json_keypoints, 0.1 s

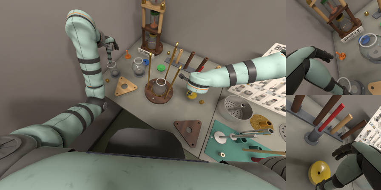R 414 -267 841, 0 0 -100, 51 -86 0, 68, tips 13 -1 105, 18 80 105, 3 80 105. L 532 185 970, 0 0 -100, -99 17 0, 81, tips 13 10 103, 18 -89 104, 3 -90 105. Base. Head 4 55. Camera 142 4 1320, 43 4 -90, 7 -100 -1
{"right": {"points": [413.5, -266.6, 961.0, 391.1, -229.3, 840.8, 436.4, -305.0, 841.2], "thumb": [12.8, -1.2, 104.7], "index": [17.8, 79.8, 105.4], "middle": [3.2, 79.7, 105.4]}, "left": {"points": [532.3, 184.4, 1090.1, 482.6, 192.9, 970.2, 581.8, 176.2, 970.0], "thumb": [12.8, 10.3, 103.3], "index": [17.8, -89.0, 104.3], "middle": [3.4, -89.5, 105.3]}, "base": [0.0, 0.0, 0.000], "head": [0.066, 0.966]}

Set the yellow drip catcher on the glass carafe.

{"right": {"points": [412.9, -266.4, 955.8, 390.4, -229.1, 835.6, 435.3, -305.2, 836.1], "thumb": [12.9, -1.1, 104.7], "index": [17.8, 80.2, 105.3], "middle": [3.2, 79.4, 105.4]}, "left": {"points": [532.4, 184.6, 1090.5, 482.7, 193.1, 970.5, 581.9, 176.3, 970.4]}, "base": [0.0, -0.2, 0.001]}
